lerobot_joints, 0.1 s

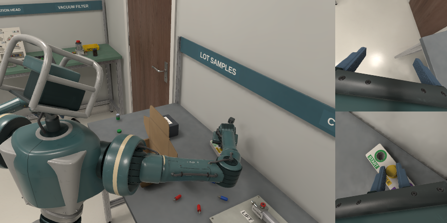R joints 61 66 -66 75 -104 47 5, 600 -484 53, 60 3 -80, 5 -100 0, 24. L joints 36 74 -32 117 -127 76 50, 492 403 129, 56 15 -81, 25 -97 0, 110. Torso joints 402. Base. Camera -527 -482 864, 84 21 -50, 26 -97 2
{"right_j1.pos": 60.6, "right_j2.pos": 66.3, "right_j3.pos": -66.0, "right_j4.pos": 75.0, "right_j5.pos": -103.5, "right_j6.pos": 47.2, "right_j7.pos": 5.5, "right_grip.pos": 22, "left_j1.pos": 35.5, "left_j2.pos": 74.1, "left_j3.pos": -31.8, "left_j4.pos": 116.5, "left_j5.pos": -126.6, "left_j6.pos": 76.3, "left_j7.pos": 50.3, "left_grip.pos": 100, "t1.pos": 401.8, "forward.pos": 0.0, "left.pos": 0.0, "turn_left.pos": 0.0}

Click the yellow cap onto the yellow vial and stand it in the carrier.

{"right_j1.pos": 59.5, "right_j2.pos": 68.8, "right_j3.pos": -66.4, "right_j4.pos": 81.2, "right_j5.pos": -106.2, "right_j6.pos": 47.1, "right_j7.pos": 10.8, "right_grip.pos": 0, "left_j1.pos": 35.6, "left_j2.pos": 74.1, "left_j3.pos": -31.8, "left_j4.pos": 116.5, "left_j5.pos": -126.6, "left_j6.pos": 76.3, "left_j7.pos": 50.3, "left_grip.pos": 100, "t1.pos": 401.8, "forward.pos": -0.1, "left.pos": 0.0, "turn_left.pos": 0.0}
